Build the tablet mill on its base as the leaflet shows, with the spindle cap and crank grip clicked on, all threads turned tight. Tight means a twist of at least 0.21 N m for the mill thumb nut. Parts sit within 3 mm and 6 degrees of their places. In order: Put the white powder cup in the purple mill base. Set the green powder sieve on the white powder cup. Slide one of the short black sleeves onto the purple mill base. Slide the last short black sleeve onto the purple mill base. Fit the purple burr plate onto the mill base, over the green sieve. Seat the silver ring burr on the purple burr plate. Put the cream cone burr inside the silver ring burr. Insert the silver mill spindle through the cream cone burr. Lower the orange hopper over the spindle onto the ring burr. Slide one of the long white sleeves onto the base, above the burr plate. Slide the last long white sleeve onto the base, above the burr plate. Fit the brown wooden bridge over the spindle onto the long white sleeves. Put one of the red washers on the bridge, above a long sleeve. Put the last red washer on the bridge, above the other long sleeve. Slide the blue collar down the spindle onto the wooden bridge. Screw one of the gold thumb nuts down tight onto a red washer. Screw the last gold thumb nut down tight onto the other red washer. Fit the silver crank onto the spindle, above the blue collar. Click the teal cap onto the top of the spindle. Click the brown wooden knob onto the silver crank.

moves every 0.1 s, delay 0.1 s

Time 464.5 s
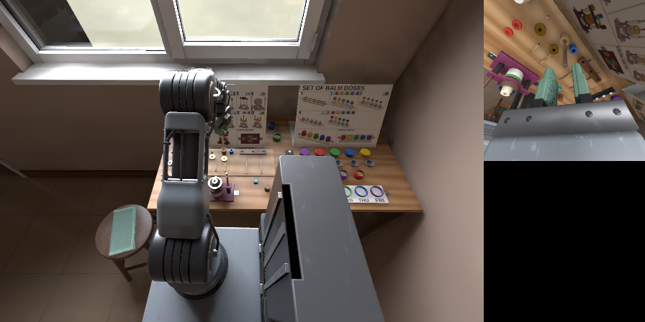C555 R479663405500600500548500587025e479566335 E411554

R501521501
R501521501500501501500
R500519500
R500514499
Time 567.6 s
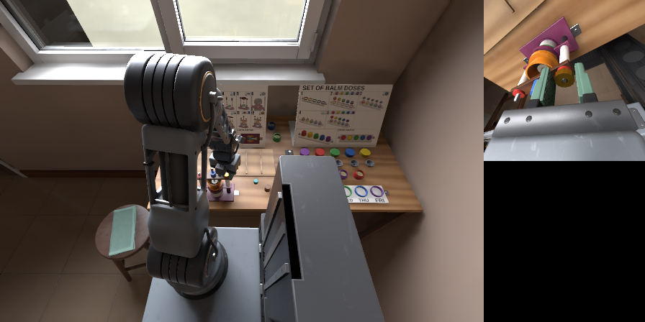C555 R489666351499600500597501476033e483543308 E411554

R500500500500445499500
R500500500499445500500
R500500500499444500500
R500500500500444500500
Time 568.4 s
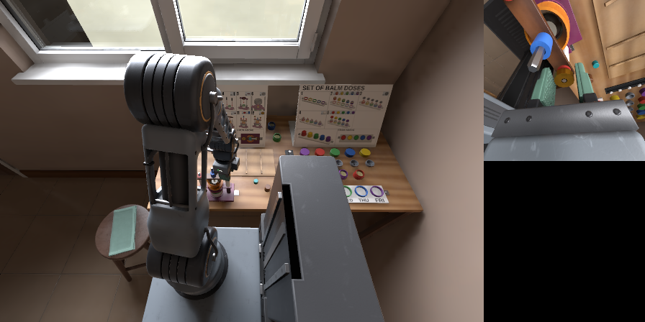C555 R489666351500600499517501598033e483543308 E411554

R500500500500444500500
R500500500500444500486
R500500500500445500500
R500500500500448500500
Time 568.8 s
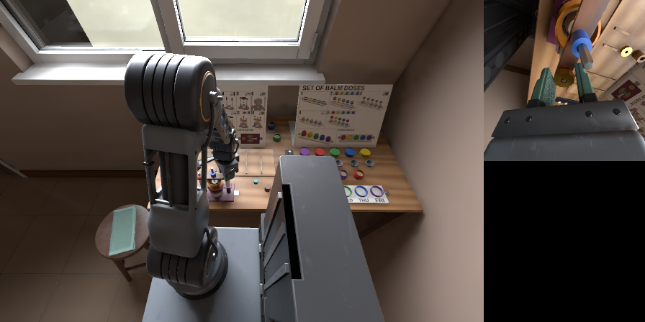C555 R489666351500600499440500580033e483543308 E411554

R500500500500467500500
R500500500500488500500
hold
hold
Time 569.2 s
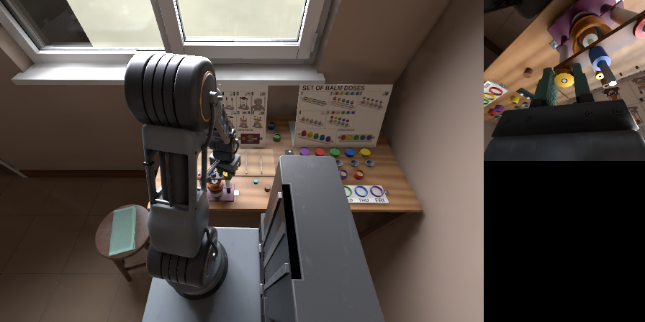C555 R489666351500600499409500541027e483543308 E411554

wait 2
R500500500500523500500
R500500500500545500500
R500500500500554500500
R499500500500555500500
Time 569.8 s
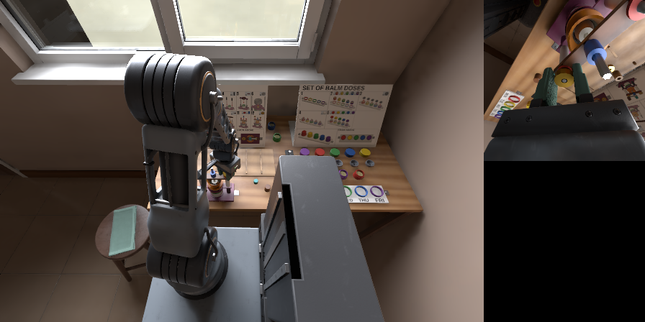C555 R489666351500600499427500568027e483543308 E411554

R499500500500556500500
R499500500500556500500
R500500500500555500500
R500500500500555500500
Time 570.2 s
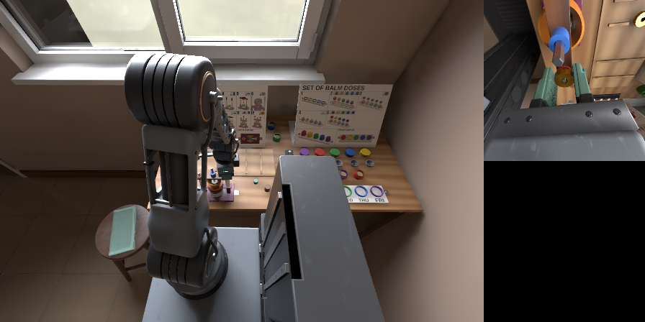C555 R489666351500600499499501600027e483543308 E411554

R500500500500556500500
R500500500500556500500
R499500500500555500500
R499500500500555500500
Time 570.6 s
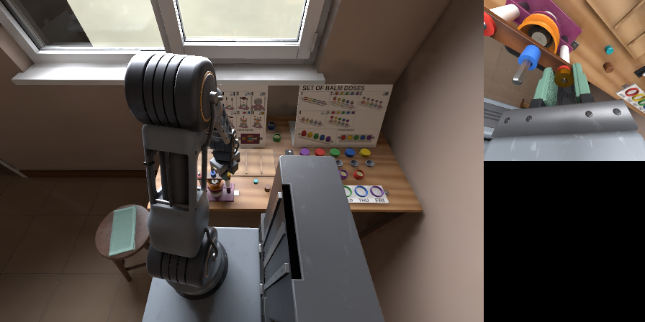C555 R489666351499600499565501576027e483543308 E411554

R500500500500555500500
R500500500500556500500
R500500500500556499500
R500500500500555499500
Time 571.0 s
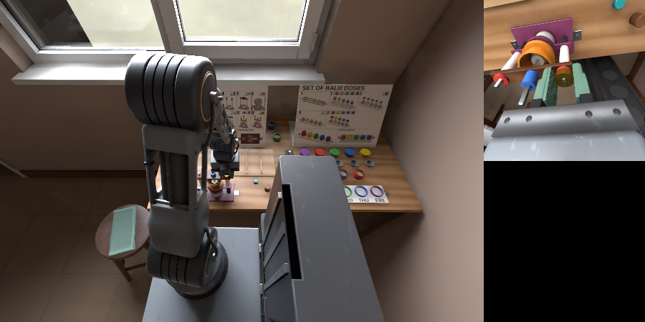C555 R489666351499600499600501495027e483543308 E411554

R500500500500555500500
R500500500500556500500
R500500500501556500500
R500500500501555500500
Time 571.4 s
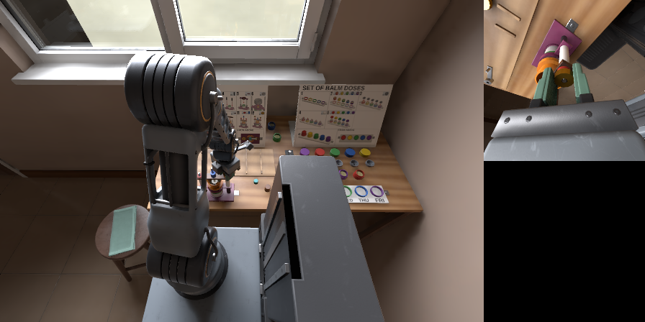C555 R489666351500600499565500424027e483544308 E411554

R500500500500555500500
R500500500500556500500
R500500500500556500500
R500500500501555500500
